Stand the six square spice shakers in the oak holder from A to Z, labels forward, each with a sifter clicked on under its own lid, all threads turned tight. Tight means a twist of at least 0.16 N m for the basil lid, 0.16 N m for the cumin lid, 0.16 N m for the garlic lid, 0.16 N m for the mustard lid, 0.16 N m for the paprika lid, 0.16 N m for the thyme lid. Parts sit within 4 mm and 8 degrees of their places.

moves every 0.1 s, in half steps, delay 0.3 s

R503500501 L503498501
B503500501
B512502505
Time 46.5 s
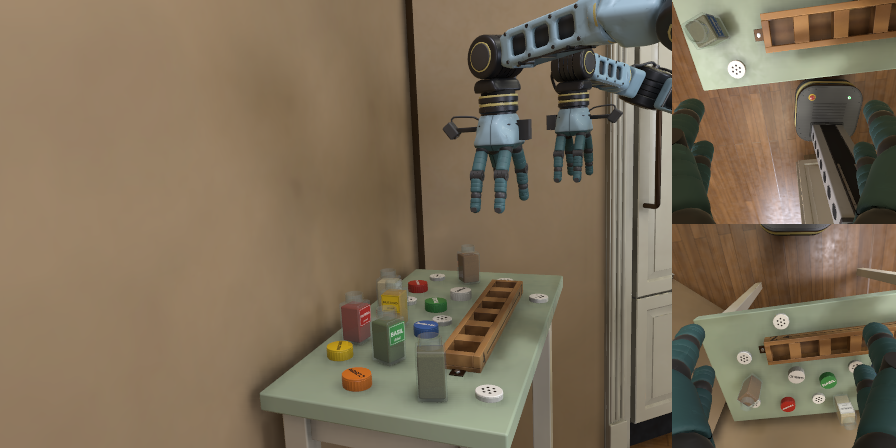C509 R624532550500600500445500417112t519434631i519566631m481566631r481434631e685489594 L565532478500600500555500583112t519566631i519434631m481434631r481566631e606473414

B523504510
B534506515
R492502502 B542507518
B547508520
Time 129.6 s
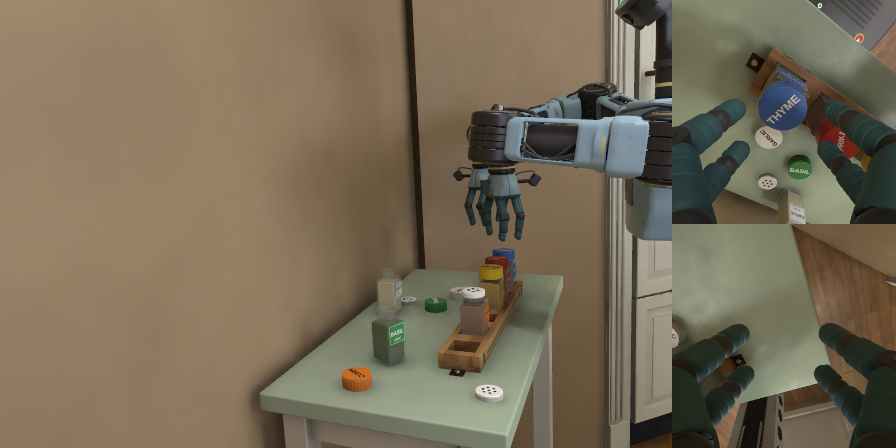C509 R594566620500600499571501570050t518467631i519533631m481533631r481467631e669496622 L592566573500600499512499401055t519536631i519464631m481464631r481536631e570509499

B503548528
B503539523
B502523514
hold
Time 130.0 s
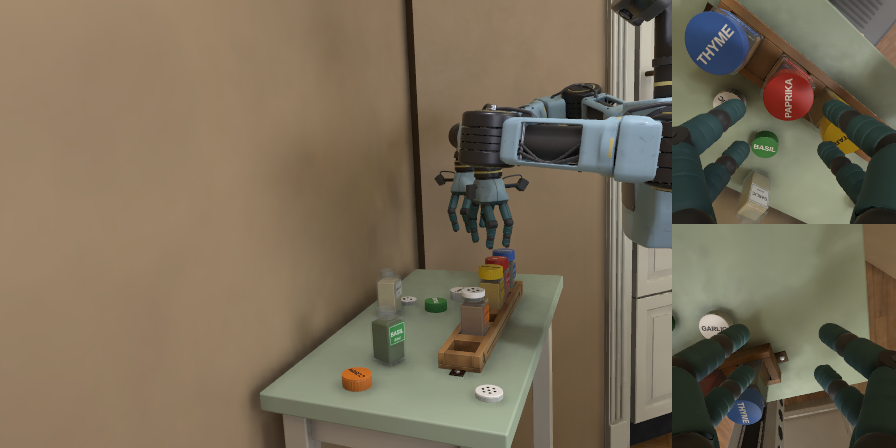C509 R574565597501600500566500575050t518467631i519533631m481533631r481467631e650496606 L576565550501600500520500402055t519536631i519464631m481464631r481536631e560509476

hold
hold
hold
hold
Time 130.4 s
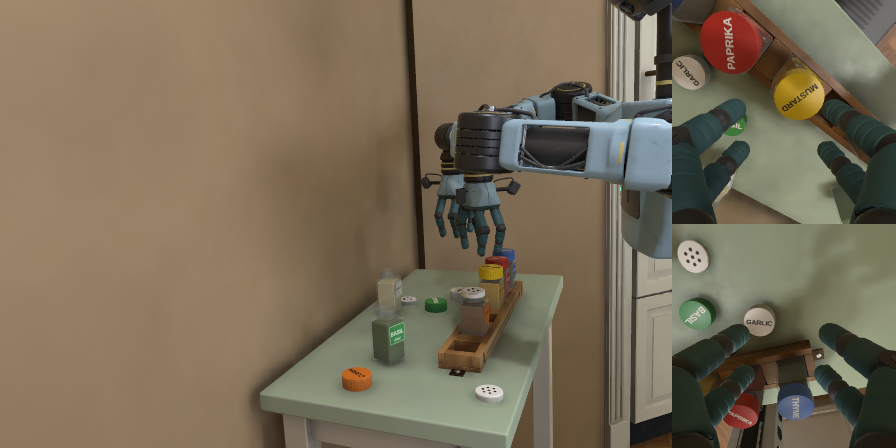C509 R570565591500600499564500577050t518467631i519533631m481533631r481467631e645497601 L573566544500600500522500402055t519536631i519464631m481464631r481536631e559509469

hold
hold
hold
hold
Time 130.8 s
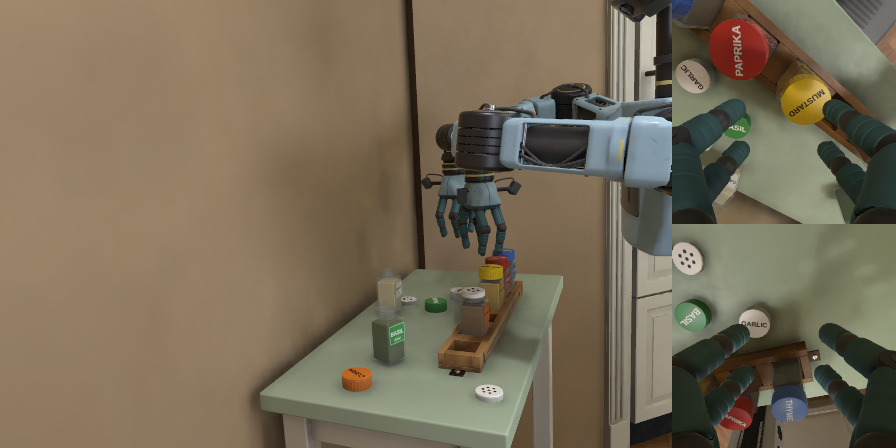C509 R570565590500600500564500577050t518467631i519533631m481533631r481467631e644496601 L572565544500600500522500402055t519536631i519464631m481464631r481536631e558509469

hold
hold
R495498491500492500500t500495500i500505500m500505500r500495500 L493500488500498500500t500505500i500495500m500495500r500505500
R486502487500482500500t500491500i500508500m500508500r500491500e481504499 L482502478500494500500
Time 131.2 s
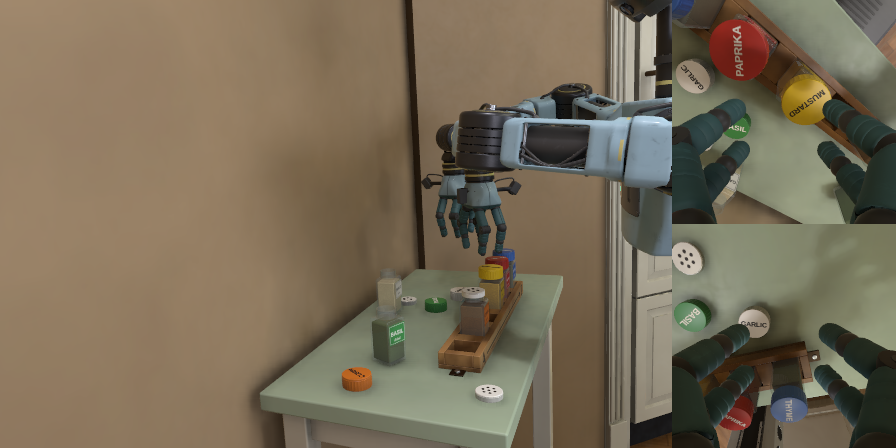C509 R570565591500600499564500577050t518467631i519533631m481533631r481467631e645496601 L573566545500600499522499402055t519536631i519464631m481464631r481536631e558509469

R461506473501454502500m500508500r500492500e453518498 L453506455500488500500r500505500
R436510457503428501500e431526494 L424510430501480502500
R416514440503404501500 L397514405501474502500
R405516433501392502500 L384516392500472500500
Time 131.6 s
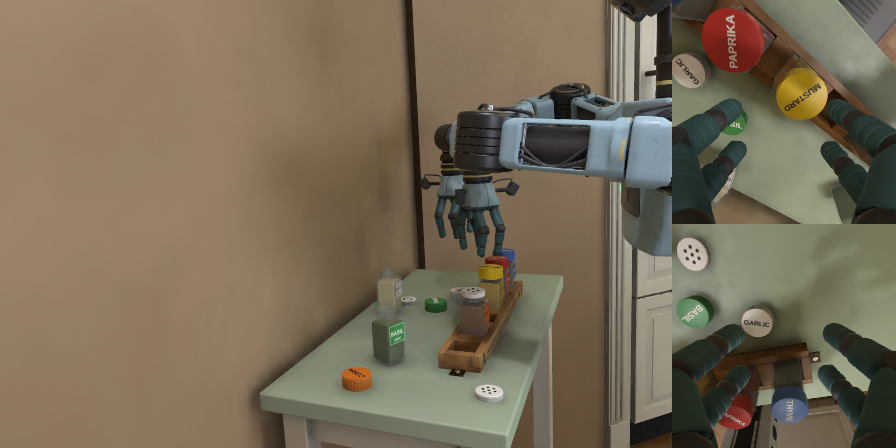C509 R567566589500600499554500584063t518460631i519539631m481538631r481461631e641497601 L569566541500600500525500403063t519540631i519460631m481460631r481540631e555509465

R402516430499386503500 L379518388500470500500
R401516433499384503500 L381518387499468498500
R401518433499382503500e396514442 L382518389500468500500
R401518433499384503500e399520434 L382516389498470501500
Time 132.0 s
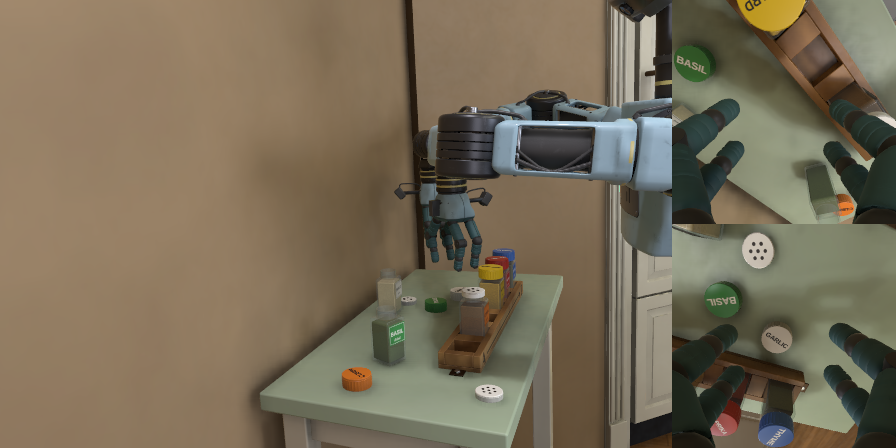C509 R551569579501600500494500600066t518459631i519541631m481541631r481459631e624500596 L549569523500600501541501409064t519541631i519460631m481460631r481541631e545510447

R406516434501390502500e408524429 L387516395498472501500
R417512442501402502500e419528430 L399514404498474501500
R441510457501428502500e446522445 L428510432498480501500
R465504473499456503500e461514462 L457506457498488501500
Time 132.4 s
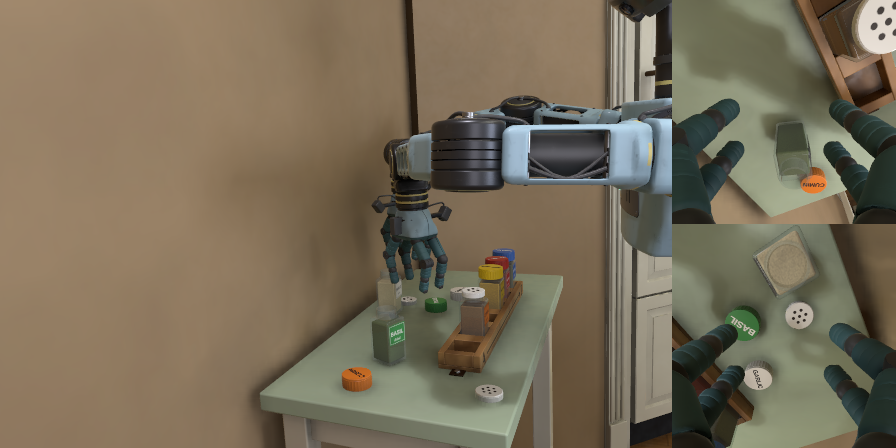C509 R533572567501600500429500571066t518459631i519541631m481541631r481459631e606503585 L527572504500600501558500418065t519541631i519460631m481459631r481541631e542512428

R485500490499480503500
L497498495
hold
hold
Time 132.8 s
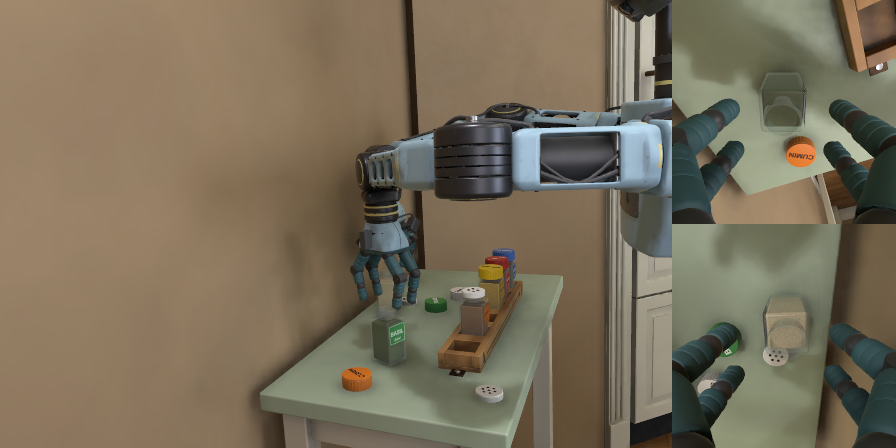C509 R524574561501600500410501543066t518459631i519541631m481541631r481459631e598506578 L517574494500600500565500424065t519541631i519460631m481459631r481541631e542512422

L502500499
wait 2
R503498501 L503500501
R504498503 L504500503
hold
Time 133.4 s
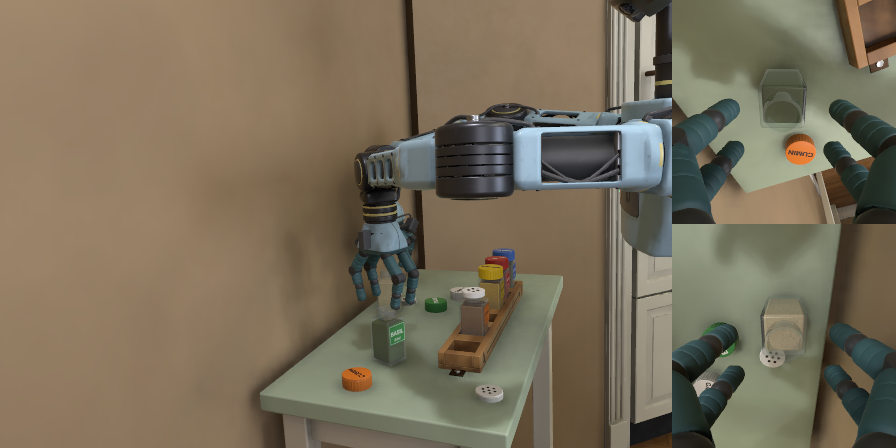C509 R524574561500600500409500542066t518459631i519541631m481541631r481459631e598506578 L517574494500600500565500424065t519541631i519460631m481459631r481541631e542512422

hold
hold
R504514500t500506500i500494500m500495500r500505500 L502514499500498500500t500495500i500504500m500505500r500495500
R504532500 L503530501
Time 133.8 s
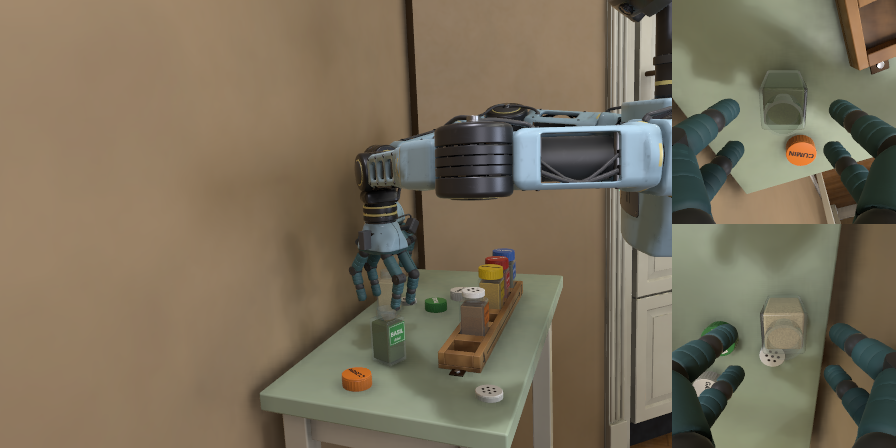C509 R524574562500600500409500542066t518459631i519541631m481541631r481459631e598506578 L517574495500600500565500424065t519541631i519460631m481459631r481541631e542512422

R504548500m500495500r500505500 L503546501t500495500i500504500m500505500
R503554501t500505500i500495500m500495500r500505500 L503552501t500495500i500505500m500505500r500495500
R502550499t500505500i500495500m500495500r500505500 L502546499t500495500i500505500m500505500r500495500
R502538499t500505500i500495500m500495500r500505500 L504536498t500495500i500505500m500505500r500495500
R504520498t500505500i500495500m500495500r500505500 L504520498t500495500i500505500m500505500r500495500
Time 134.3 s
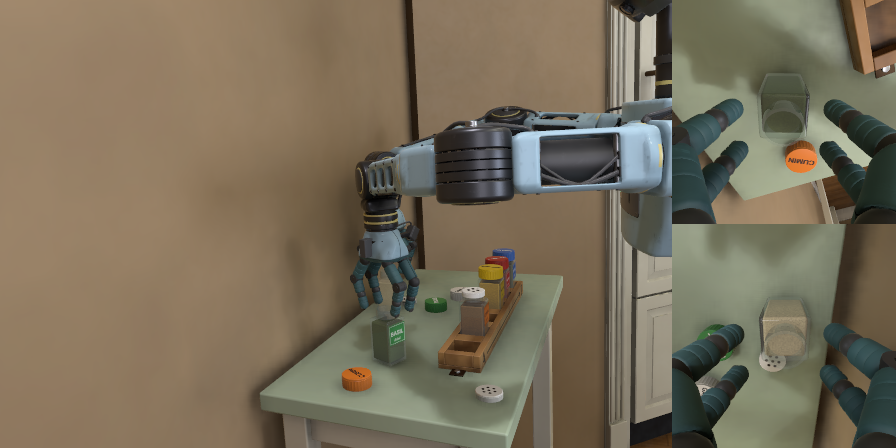C509 R524580562500600500410500543056t518464631i519536631m481536631r481464631e598510578 L517580495500600500566500425056t519536631i519463631m481464631r481537631e542516423

Rt500505500i500495500m500495500r500505500 Lt500495500i500505500m500505500r500495500
Rt500504500i500495500m500495500r500505500 L502500499t500495500i500506500m500505500r500495500
Rt500499500i500501500m500500501r500505500 Lt499500500i500501500m500500501r500495500
Rt500503499i500495499m500495499r500505499 Lt500497499i500505499m500505499r500495499
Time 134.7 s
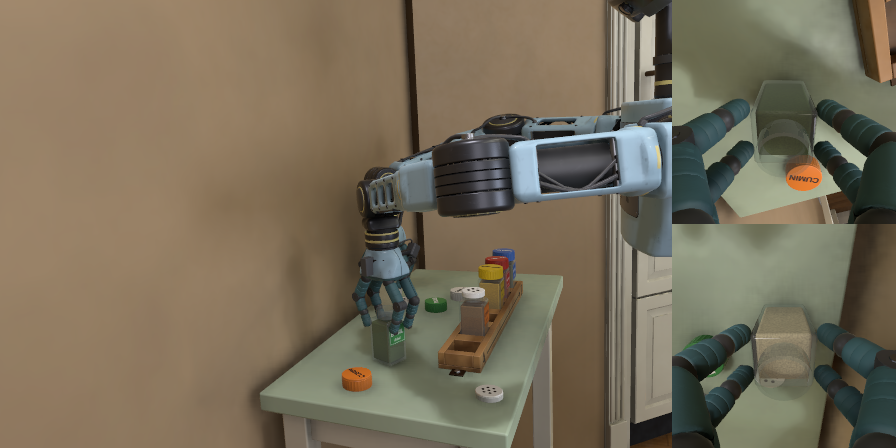C509 R524586562500600500409500542045t518470631i519531631m481531631r481469631e597512578 L517586495500600500566500425045t519530631i519468632m481469631r481531631e542518423

Rt500510498i500485497m500485497r500515497 Lt500490497i500515496m500515496r500486496
Rt500516496i500475493m500475492r500523493 Lt500484495i500524492m500524492r500478493
Rt500516496i500474492m500474492r500525492 Lt500483495i500527491m500526492r500475492
R510494493 Li500526492
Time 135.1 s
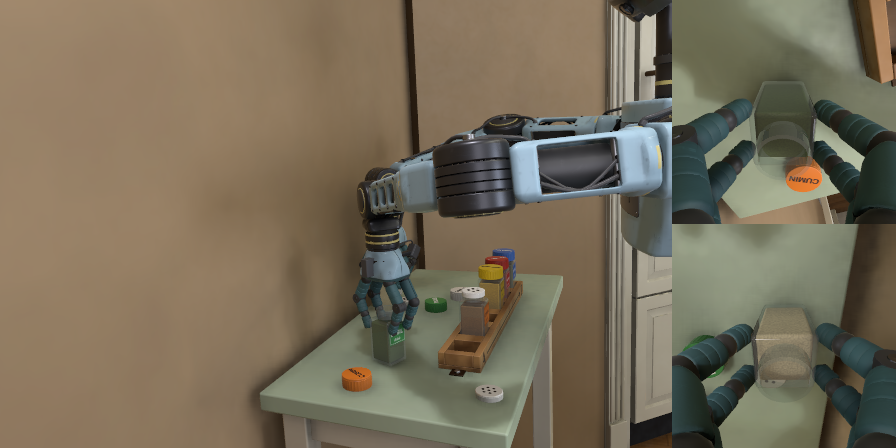C509 R524586562500600500409500543043t518471631i519530631m481530631r481471631e597512578 L517586495500600500566500425043t518529631i519470632m481470631r481529631e542518423

R522486482m500476492
R549468456e520468521
R576452430e534452530
R600444408e539448531
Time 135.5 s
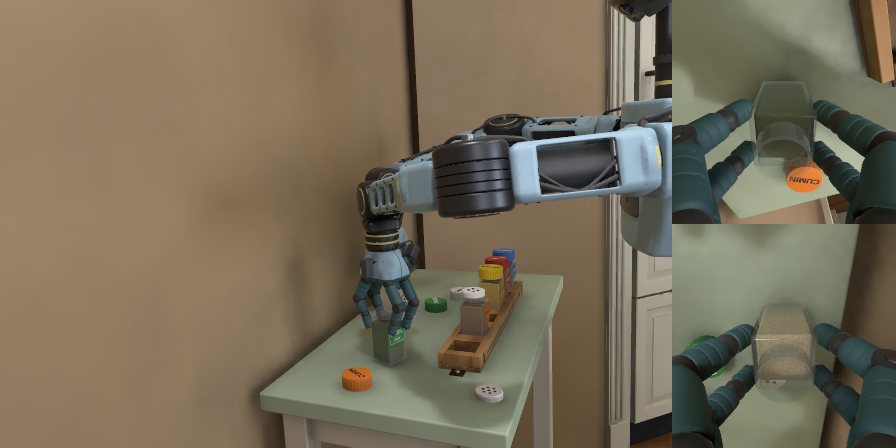C509 R526586560500600500409500542040t518472630i519529631m481528631r481472631e598511579 L517586495500600500566500425040t519527630i519471631m481471631r481528631e542518423

R614446396e536454526
R621460390499502498500e526462515
R621478390e516470505
R614490396e504478495
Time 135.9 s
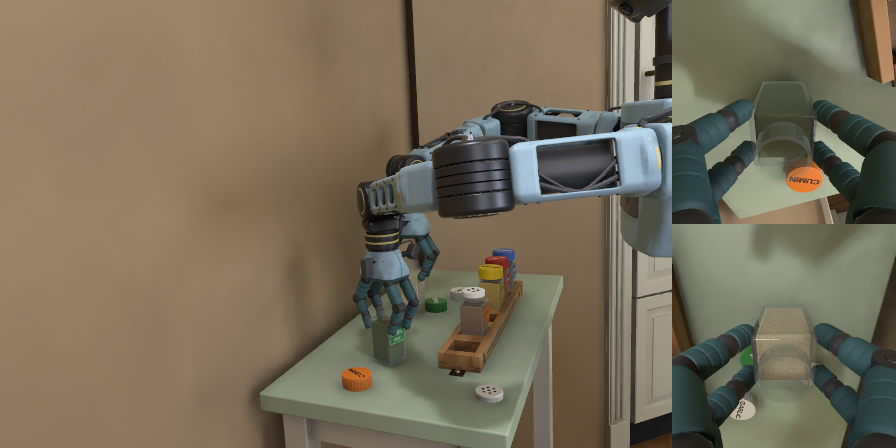C509 R541577546499600500409499542040t518472630i519529631m481528631r481472631e605502584 L517586495500600500566500425040t519527630i519471631m481471631r481528631e542518423

R602498407499502498500e493486488
R574502431e489494488
R547508457e491498491
R524508481
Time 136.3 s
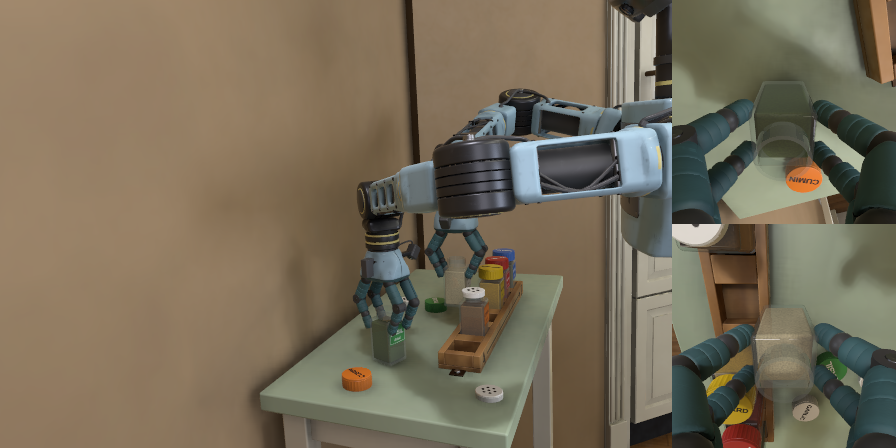C509 R561574528499600501410499543040t518472630i519529631m481528631r481472631e607497585 L517586495500600500566500425040t519527630i519471631m481471631r481528631e542518423

R511504492
R505500497499500498500
R504498498
hold
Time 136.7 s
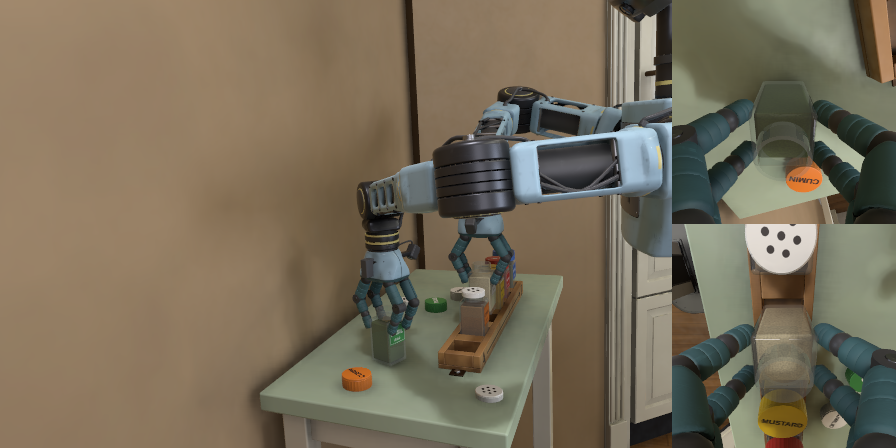C509 R567576522499600500410499544040t518472630i519529631m481528631r481472631e606497583 L517586495500600500566500425040t519527630i519471631m481471631r481528631e542518423

hold
R500504500
R500512500
R500522500
R502528499
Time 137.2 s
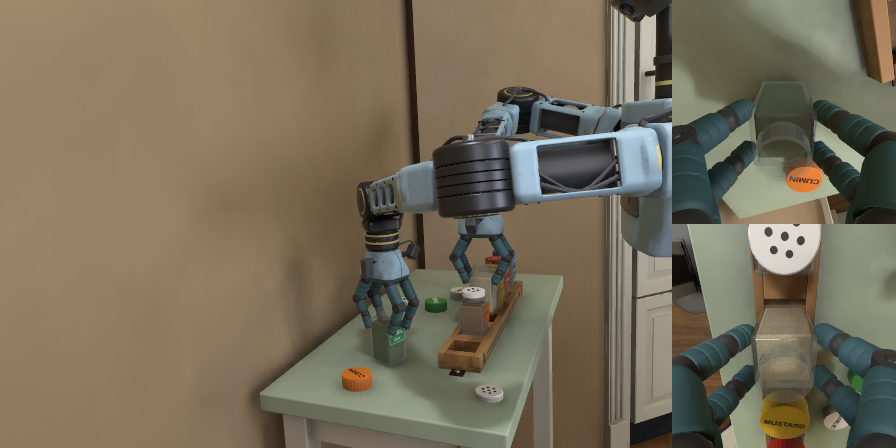C509 R567576522500600500410500544040t518472630i519529631m481528631r481472631e606497583 L517586495500600500566500425040t519527630i519471631m481471631r481528631e542518423

R502528499
R504528498
R502522499
R502514499
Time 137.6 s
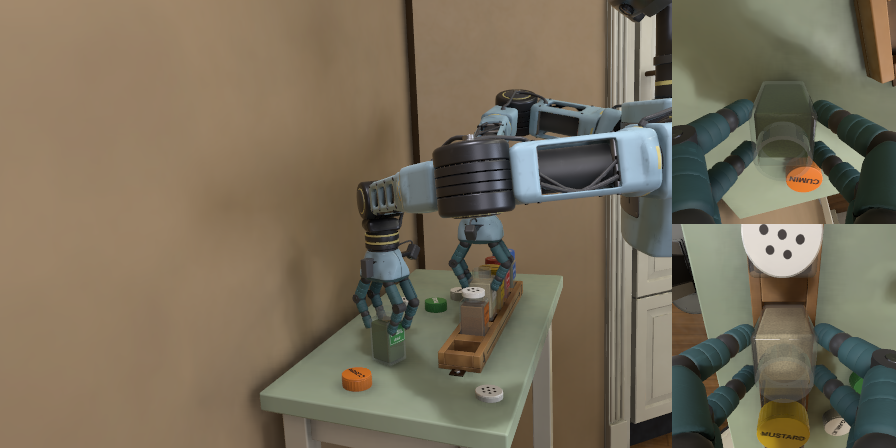C509 R567580522500600500410500544040t518472630i519529631m481528631r481472631e605500583 L517586495500600500566500425040t519527630i519471631m481471631r481528631e542518423

hold
hold
hold
R502502499t500508498i500487497m500487497r500513497
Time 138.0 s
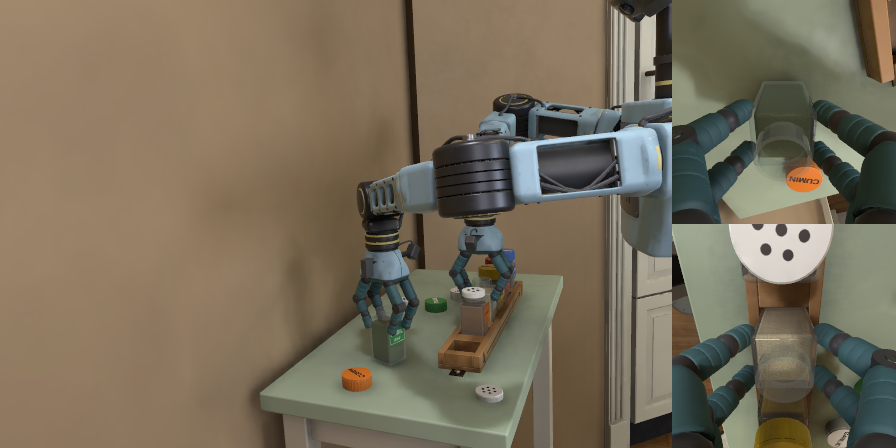C509 R567584522500600500410500544040t518472630i519529631m481528631r481472631e604501583 L517586495500600500566500425040t519527630i519471631m481471631r481528631e542518423

R502500499t500501500i500501500m500501500r500501500
R502490499t500498500i500502500m500502500r500498500
R502476499500496500500t500496500i500504500m500504500r500496500 L504496498500498500500
R502448499500488500500t500493500i500506500m500506500r500492500 L510486497500496500500
R501424502500482500500t500493500r500492500e520464508 L522472495500492500500
R493424517500478500500t500496500i500504500m500504500r500495500 L548450488501484502500
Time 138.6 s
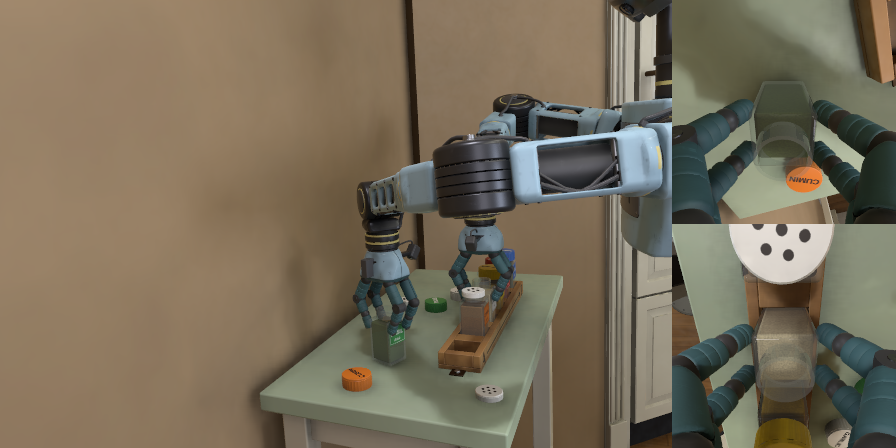C509 R567583522500600500410500543045t518470631i519531631m481531631r481470631e604501583 L517586495500600500566500425040t519527630i519471631m481471631r481528631e542518423

R481442537500474500500i500501500r500498500 L576434482500474500500
R461468571500472500500 L600442476500466500500
R444488603500472500500 L613462474499462498500e506474460
R431512625502474499500 L613484474499462498500
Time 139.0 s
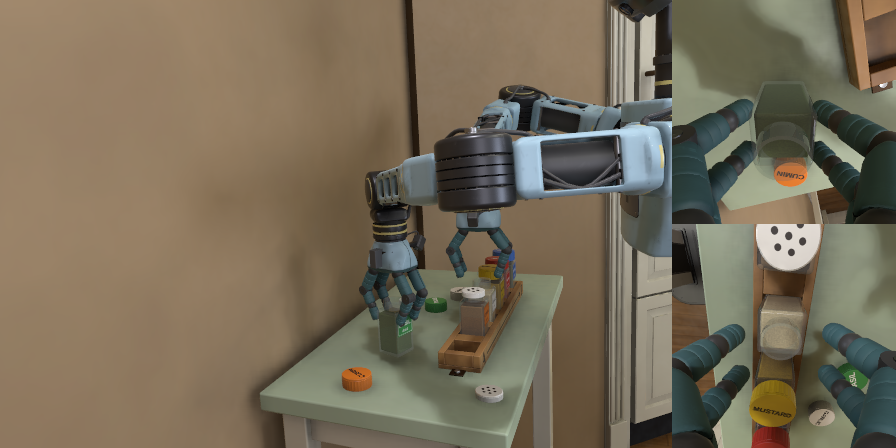C509 R565570525500600500405500531056t518464631i519536631m481536631r481463631e608496585 L524579493500600500573501431040t519527630i519471631m481471631r481528631e542514419

R425532635502474499500 L603496477499466498500
R422562639503472501500e499542512 L576504482499474498500
R422586639501472502500e485550501 L548508488499484498500
R426600633502474504500 L521508493
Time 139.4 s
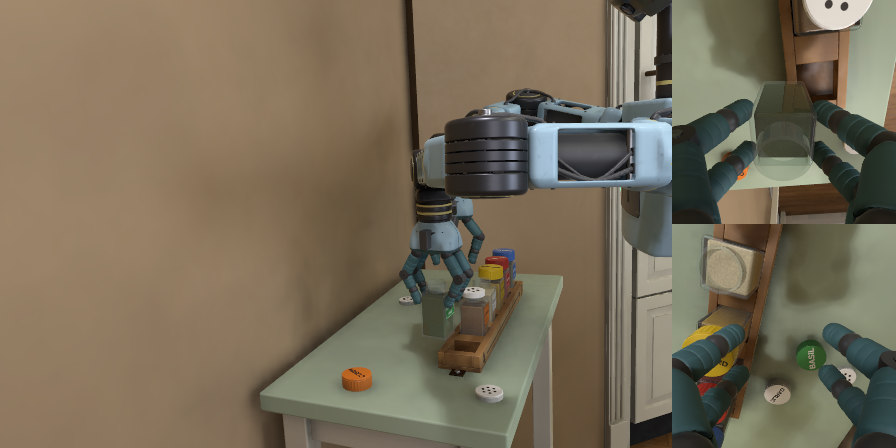C509 R553571545501600499401501514056t518464631i519536631m481536631r481463631e613500590 L544574489499600500586501449040t519527630i519471631m481471631r481528631e543511412

R434596619502478504500
R453572586504484503500 L504500498
R474544553504490503500
R490520524
